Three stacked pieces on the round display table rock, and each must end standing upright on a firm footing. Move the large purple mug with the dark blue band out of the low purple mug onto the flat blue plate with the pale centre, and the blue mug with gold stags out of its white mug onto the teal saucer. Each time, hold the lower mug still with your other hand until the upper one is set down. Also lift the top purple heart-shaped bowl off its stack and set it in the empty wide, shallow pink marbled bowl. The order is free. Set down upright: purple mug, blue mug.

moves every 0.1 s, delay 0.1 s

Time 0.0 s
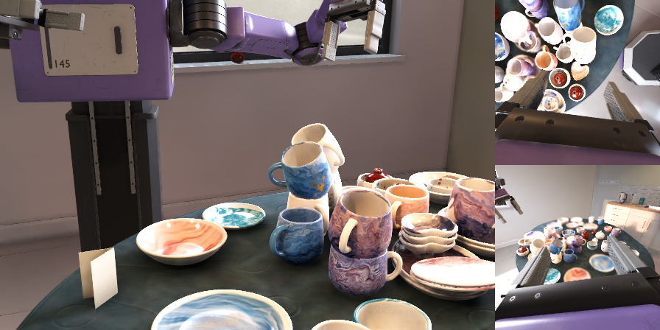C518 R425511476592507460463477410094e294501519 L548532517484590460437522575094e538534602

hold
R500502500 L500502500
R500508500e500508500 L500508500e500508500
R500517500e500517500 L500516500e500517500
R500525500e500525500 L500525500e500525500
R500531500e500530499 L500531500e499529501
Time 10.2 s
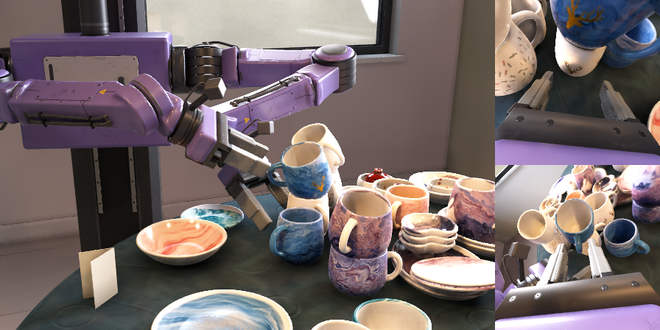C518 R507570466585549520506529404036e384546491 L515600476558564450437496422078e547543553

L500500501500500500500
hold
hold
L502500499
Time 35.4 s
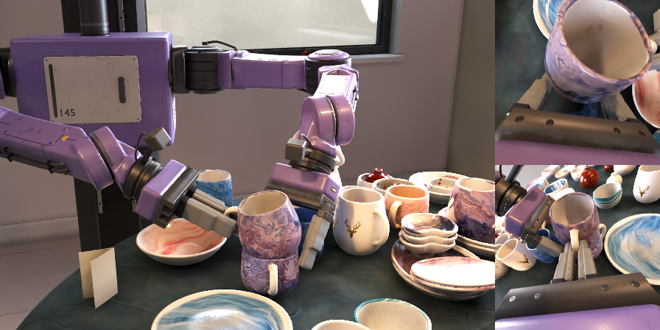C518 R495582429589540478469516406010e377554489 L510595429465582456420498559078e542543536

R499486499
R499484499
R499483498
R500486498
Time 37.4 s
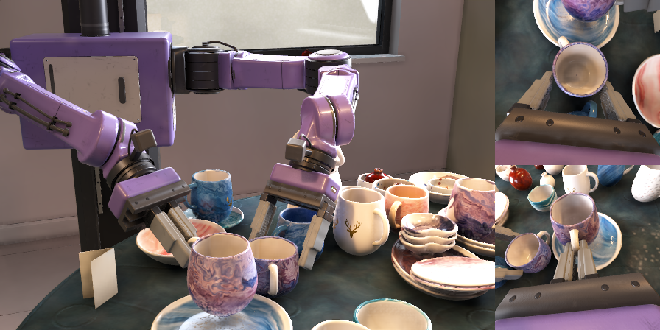C518 R482587408559557443430501429010e386539492 L510595429465582456420498559078e542544536

R498514497
R500509499
hold
hold
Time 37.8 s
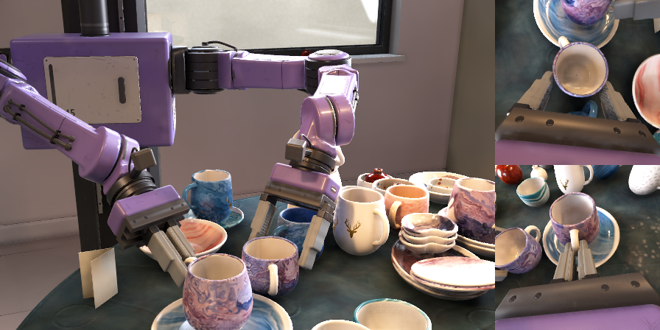C518 R481590407558556441429500429010e387542492 L510595429465582456420498559078e542544536

hold
R500502501501500501526
hold
hold
hold
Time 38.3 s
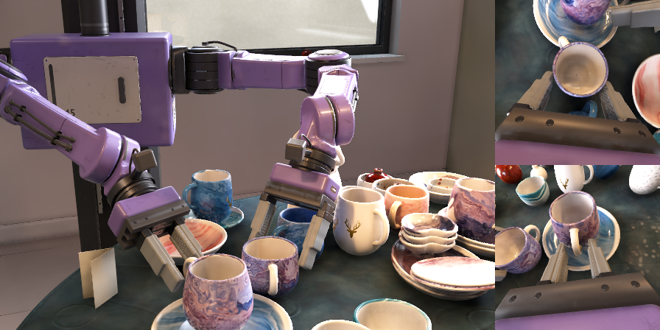C518 R482591407558557442429499429036e387542493 L510595429465582456420498559078e542544536

hold
hold
R498497501
R496493503
R493485506 L500500500500499500500
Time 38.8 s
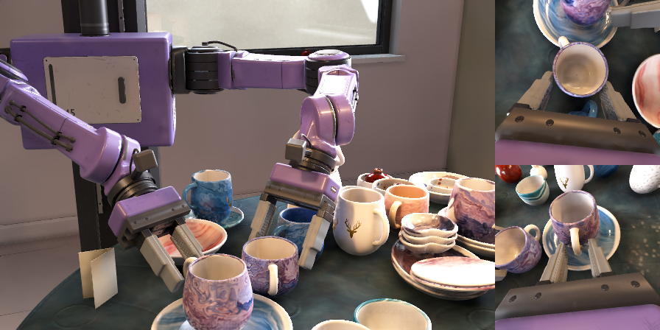C518 R481591407558557442429500429036e386541492 L510595429465582456420498559078e542544536

R490479510 L500499500500496500500
R485472514500499499500 L501499500500492500500
R480468518499499499500 L502499500500488500500
R474467521499498498500 L502499500500486500500
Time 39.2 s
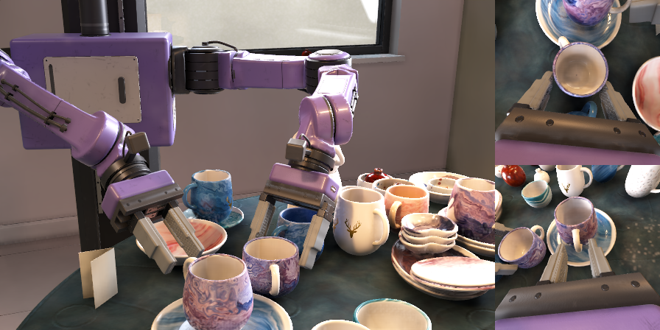C518 R477583411559557442430500429036e379528491 L511595429468583454416498554078e542543537

R469468523498498498500 L502499500500485500500
R462472525499498498500 L502499499500485500500
R457477525499498498500 L503499499500484500500
R453484525 L505499498500484500500
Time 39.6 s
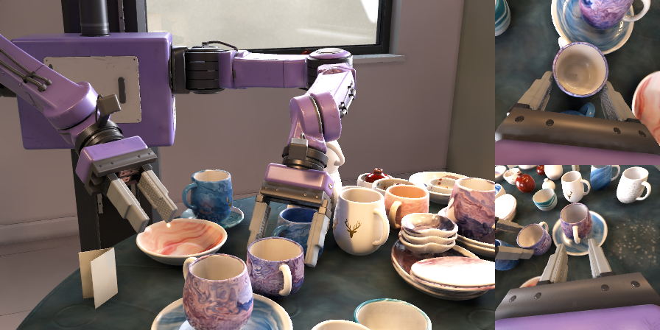C518 R466572419561554442431500428036e365511494 L512595428477583449408498538078e543543538

R450489524 L506499497500483500500
R449491523500500500500 L508499495500482500500
R448491522 L510499495500480500500
R448492522 L515499497500478500500
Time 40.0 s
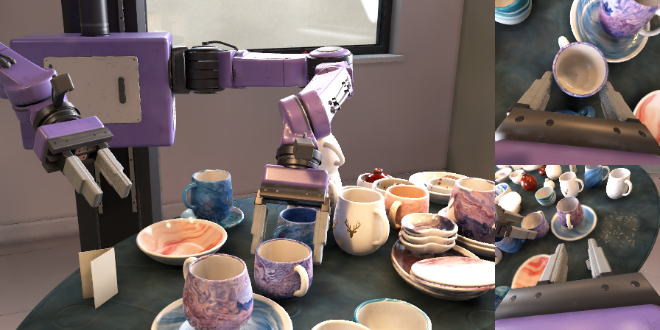C518 R449568427562553442431500427036e344505497 L514595427488583445402497517078e542542538

R449493522 L518499499499477500500
R453494520 L522499502499477500500
R459494518e463491522 L523499504500477500500
R469495513 L525499506500477500500
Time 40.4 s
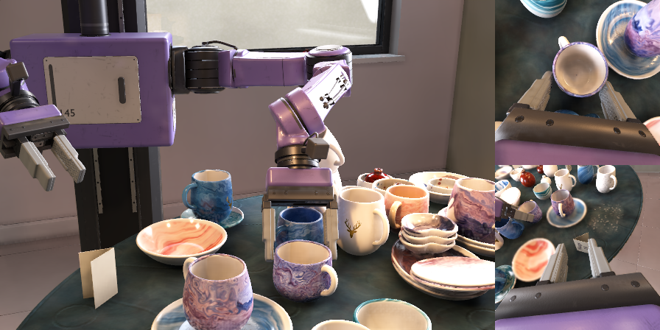C518 R431565435562553442431500427036e327503504 L521595427504583444401497490078e542541538

R479497509 L524499507500477500500
R489499504 L524500506499478500500
L522500504500479500500
L519500502500480500500
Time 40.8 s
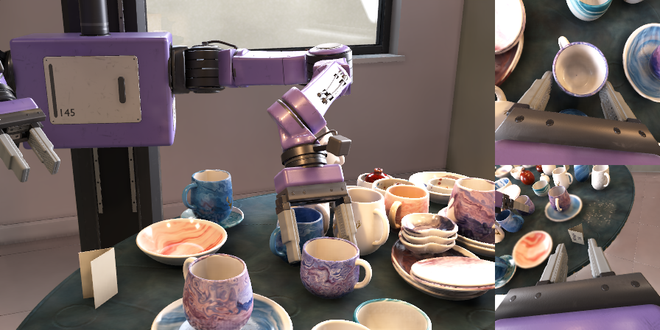C518 R424564438562553442431500427036e323501507 L529595429519583447407497462078e542540538

L515500500500483500500
L510500499500487500500
L507500499500491500500
hold
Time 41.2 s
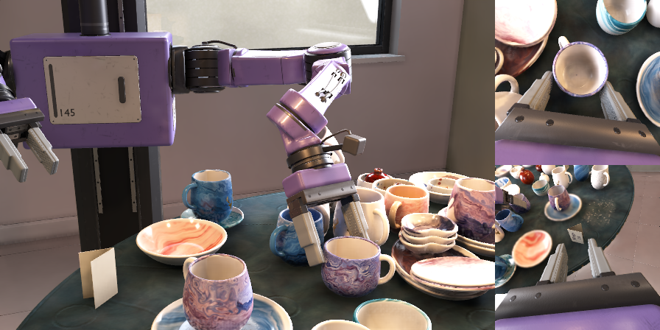C518 R424564438562553442431500427036e323501507 L535595429529583452417497445078e541540536

hold
hold
L500500500500500500510
L500500500500500500509
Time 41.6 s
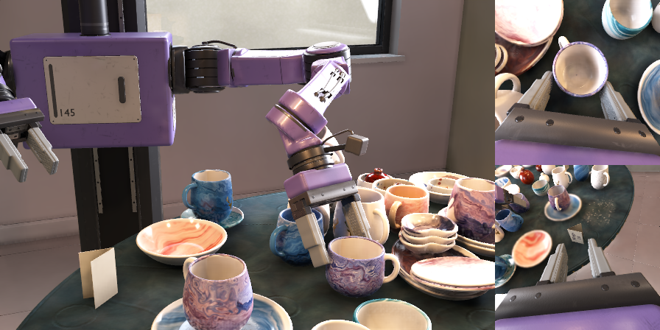C518 R424564438562553442431500427036e323501507 L535595429530583453418497443078e541540535

hold
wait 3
L498496501
L496491502
L493483504
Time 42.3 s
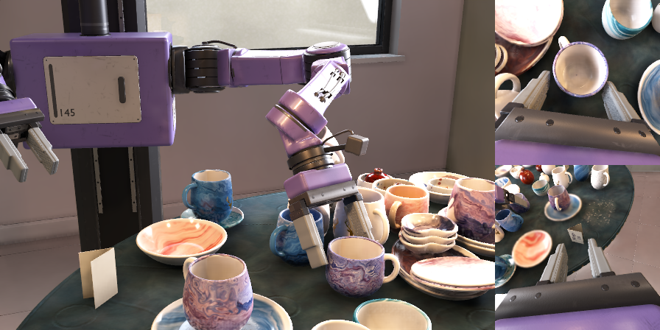C518 R424564438562553442431500427036e323501507 L535594429530583453418497442087e541539535

L492478505
L497475505
L505473504
L518473505501499499500
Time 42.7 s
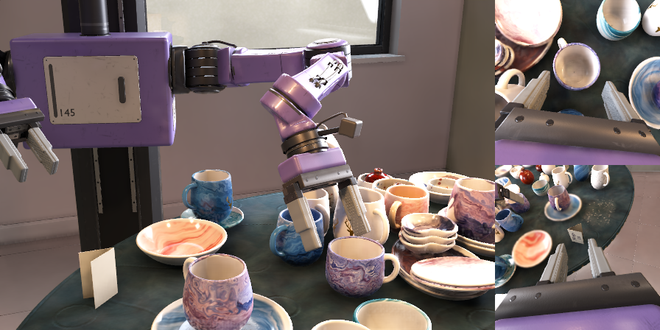C518 R424564438562553442431500427036e323501507 L533587431530583453418497443087e542537537

L531473507501497499507
L543479511501496499500
L550487516501496500500
L554498523502496500500
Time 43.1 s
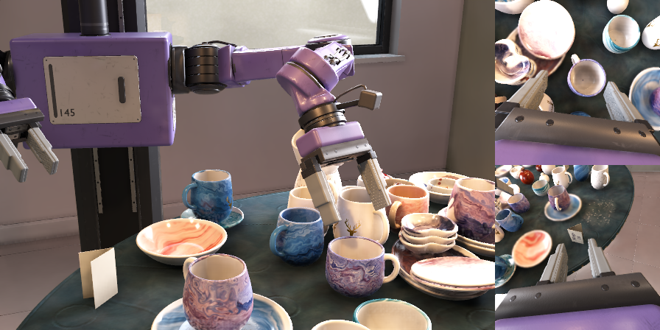C518 R424564438562553442431500427036e323501507 L544578433533583454420499440094e543536542

L555506527502496500500
L552511529501496500500
L546513527501496500500
L533510521
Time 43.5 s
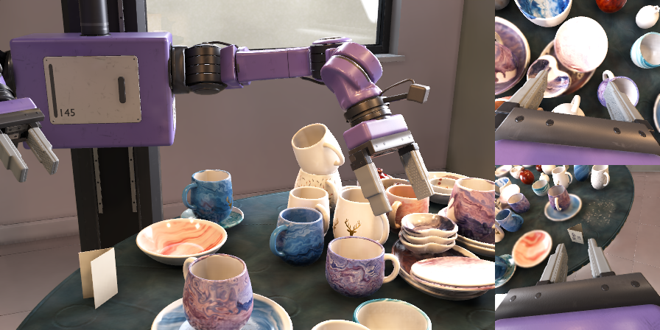C518 R424564438562553442431500427036e323501507 L563580443534584458423499436094e547539551

L521507514501498500500
L510504506
L504501502
hold
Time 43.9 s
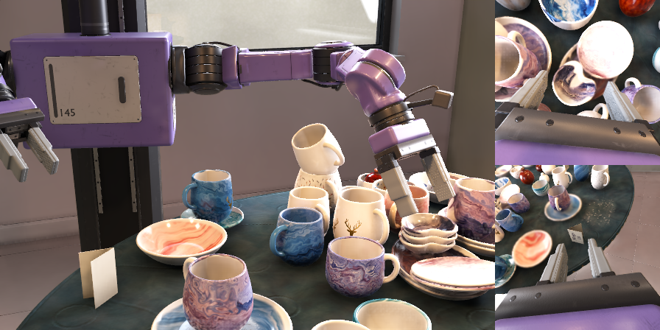C518 R424564438562553442431500427036e323501507 L571582447535584459424500435094e547540554

hold
L500502500
L500504499
L501509498
L501512497
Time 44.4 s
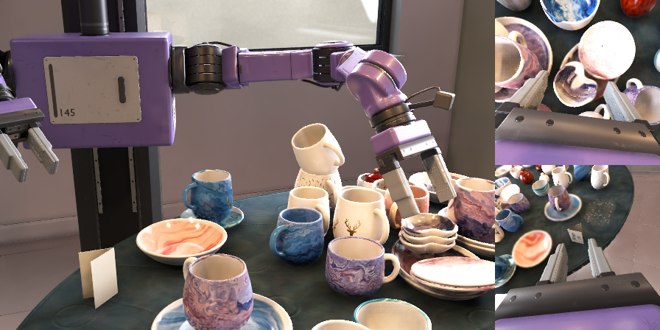C518 R424564438562553442431500427036e323501507 L571583447535584459424500435094e547540553

L502514497
L502514496
L502511497500499500500
L501508498
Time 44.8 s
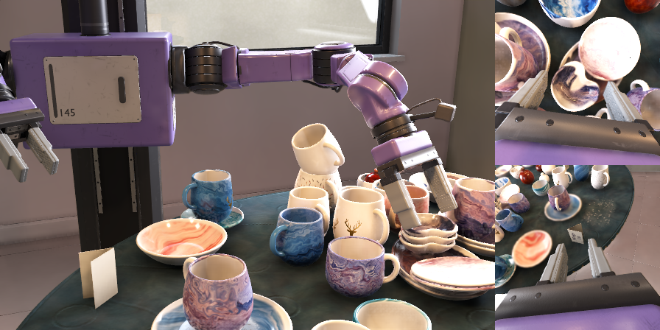C518 R424564438562553442431500427036e323501507 L571588446535584459424500435094e547541552

hold
hold
L500500500
L500500500500500500496
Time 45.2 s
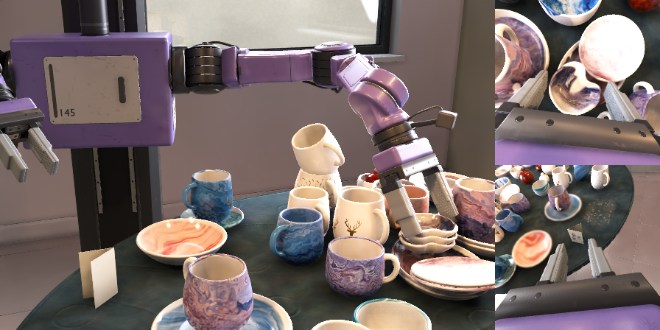C518 R424564438562553442431500427036e323501507 L572590446536584460425500434094e547541552

hold
L500500500500500500496
hold
L500500500500500500496
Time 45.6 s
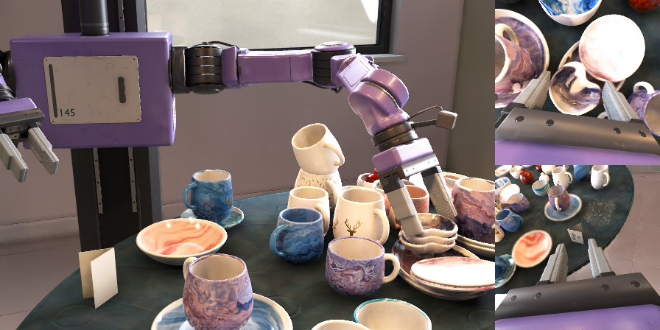C518 R424564438562553442431500427036e323501507 L572590446536584460425500434086e547541552

hold
L500499500500500500496
hold
hold
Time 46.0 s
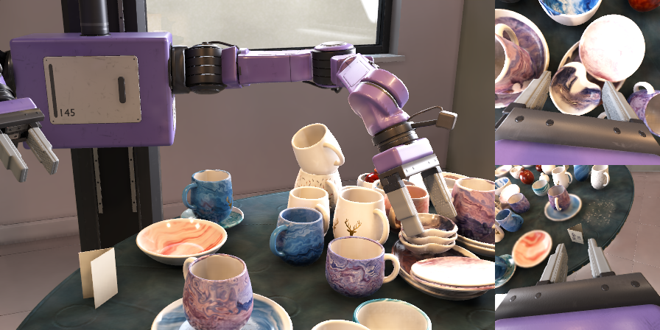C518 R424564438562553442431500427036e323501507 L572590446535584460425500434084e547541552

L499497500
L499494500
L499489500
L500485500
L500483500
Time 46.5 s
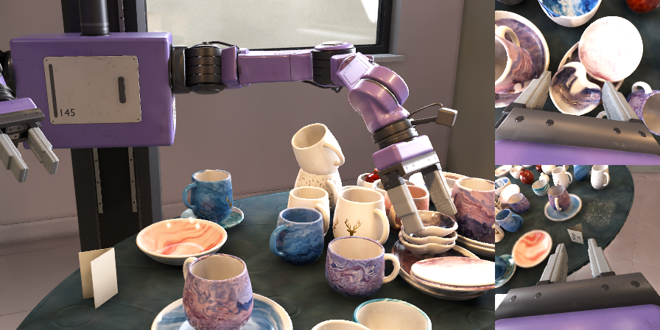C518 R424564438562553442431500427036e323501507 L572587446535584460425500434084e547540552

L500482500
L500485500
L500489500
hold
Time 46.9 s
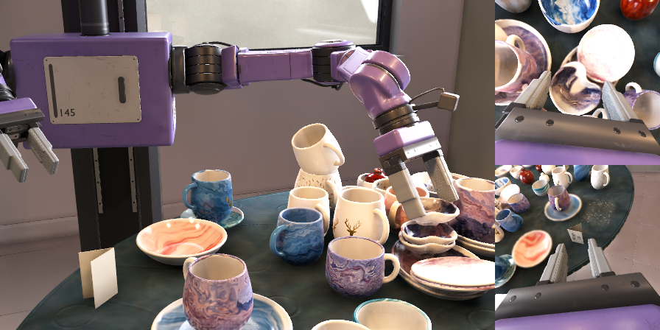C518 R424564438562553442431500427036e323501507 L572582446535584460425500434084e547539551

hold
hold
L494493498
L485486496499500499500
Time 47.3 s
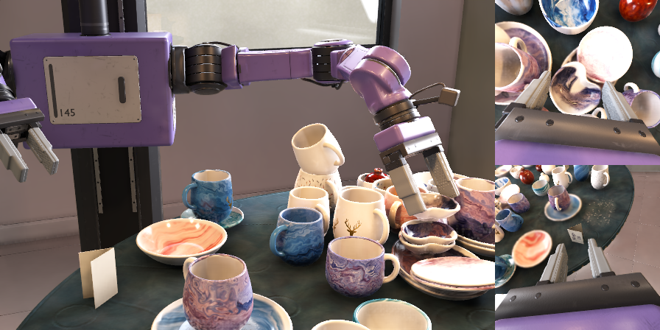C518 R424564438562553442431500427036e323501507 L572581446535584460425500434084e547539551

L470477492e498496492
L457472490e496493487
L446473491e495491484
L440477493e495491486
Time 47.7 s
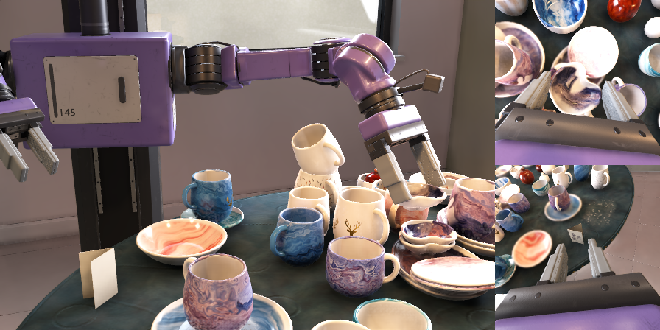C518 R424564438562553442431500427036e323501507 L561573443536584459425500434084e546537548

L435486499e495491487
L433494503500500500500
L433501506
L433505508
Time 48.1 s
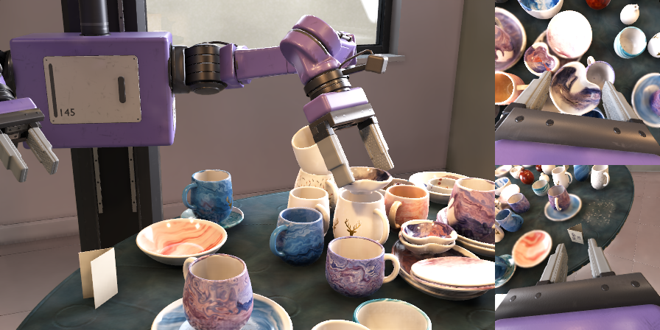C518 R424564438562553442431500427036e323501507 L538568442537583459425500434084e544534543

L433509508
L433512508
L433516507501500500500
L434519507
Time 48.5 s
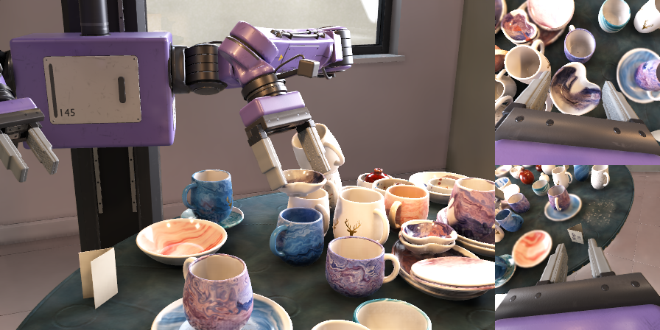C518 R424564438562553442431500427036e323501507 L514572445537583459425500434084e540531536

L436523506
L438526506
L440531507e476505465
L445533507500500500500
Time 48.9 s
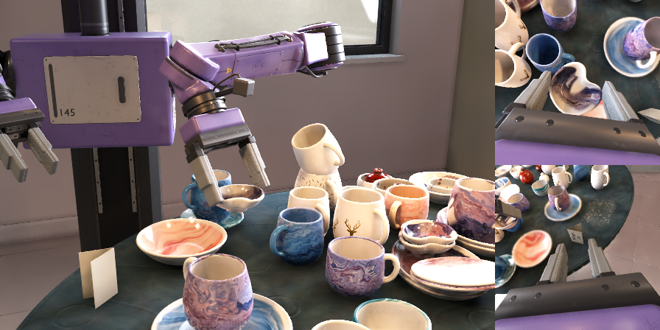C518 R424564438562553442431500427036e323501507 L492580447537583459425501433084e532529524

L455533507
L466531506
L479527504
L489523502
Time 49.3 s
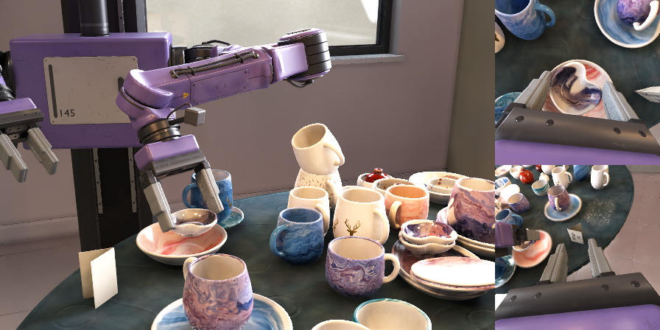C518 R424564438562553442431500427036e323501507 L476592450538583460426501433084e525533515

L496516500
L499510500
hold
hold
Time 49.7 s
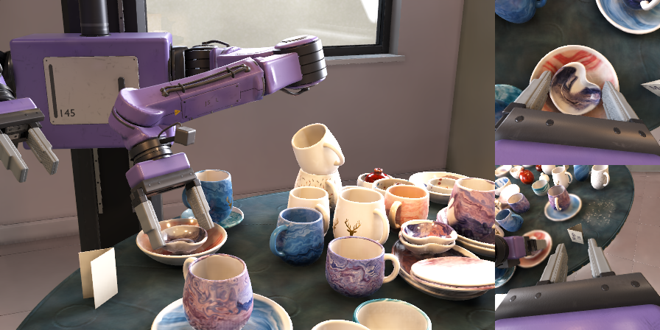C518 R424564438562553442431500427036e323501507 L474597450537583460425501433084e525535514

hold
L500500500500500500510
L500500500500500500505
hold
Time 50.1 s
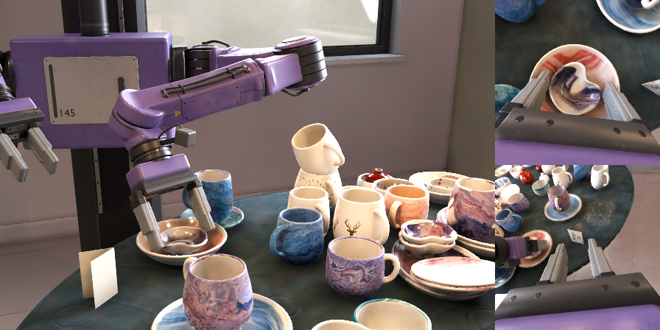C518 R424564438562553442431500427036e323501507 L474597450537583459425501433089e525535514

hold
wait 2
R500500500500500500540 L500496500
R500500500500500500540 L500491500
R500500500500500500540 L500482500
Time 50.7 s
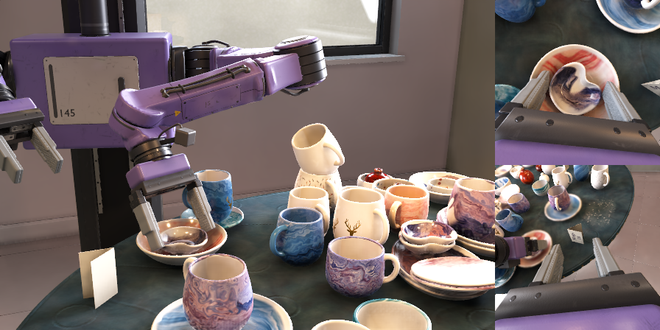C518 R424564438562553442431500427077e323501507 L474596450537583459425501433089e525534514

R500500500500500500517 L501475500499501499505
L505466499497504498500
L509460498495507496500
L513455497492510495500
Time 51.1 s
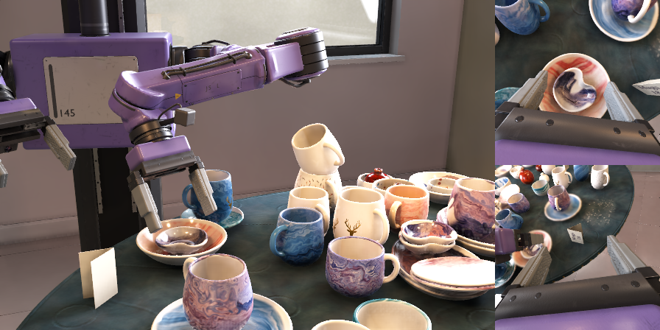C518 R424564437562553442431500427094e323501507 L476585449537581455423501437094e527530517

L514453496490512494500
L515453496489513493500
L514455496489513493500
L512464497491510494500
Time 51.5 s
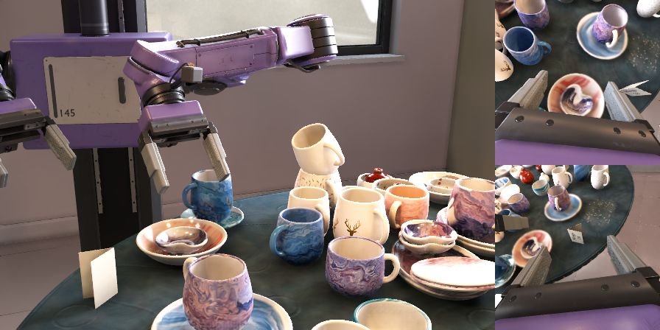C518 R424564438562553442431500427094e323501507 L481569448535572440414500449094e532525526

L508475498494507496500
L504487499497504498500
hold
hold
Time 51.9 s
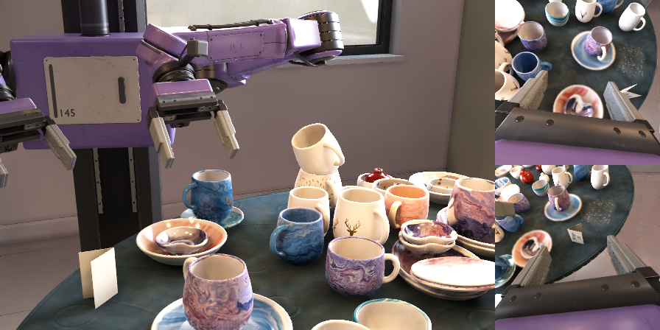C518 R424564438562553442431500427094e323501507 L483562447533567434411500455094e535524530

L500500500
hold
hold
hold
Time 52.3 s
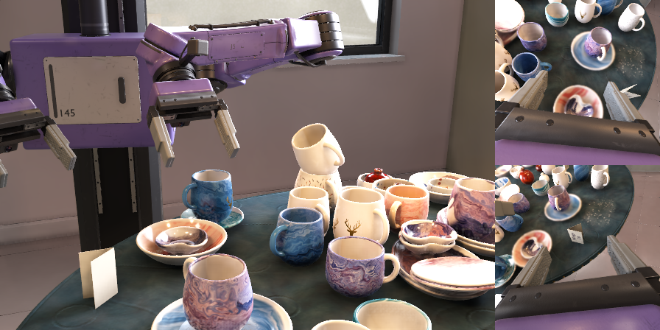C518 R424564438562553442431500427094e323501507 L483562447533567434411500455094e535524530

hold
hold
hold
hold
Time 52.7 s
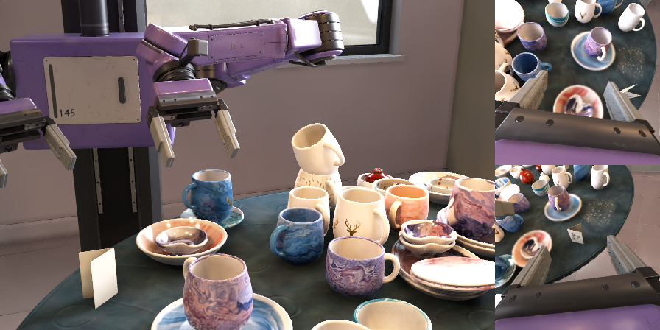C518 R424564438562553442431500427094e323501507 L483562447533567434411500455094e535524530

done
